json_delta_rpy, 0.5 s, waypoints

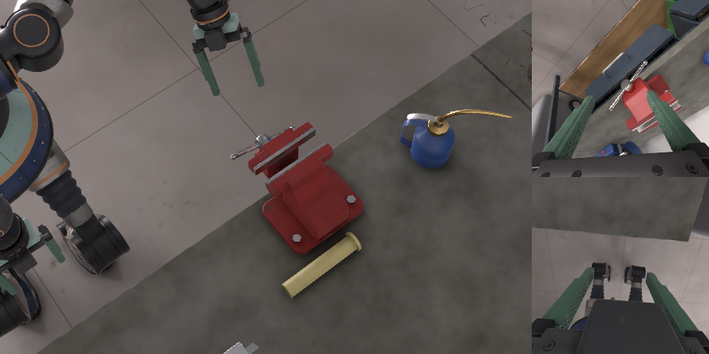R 411 9 999, 0 0 -100, 0 -100 0, 80. L 286 507 942, 51 -5 -86, 55 79 27, 80. Camera 1016 77 2232, -37 25 -90, 60 80 -3

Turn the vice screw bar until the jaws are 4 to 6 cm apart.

{"right": {"position": {"x": 0.2, "y": 0.1, "z": -0.1}}, "left": {"position": {"x": -9.9, "y": 9.1, "z": -53.8}, "rotation": {"roll": 7.5, "pitch": -15.6, "yaw": -23.3}}}
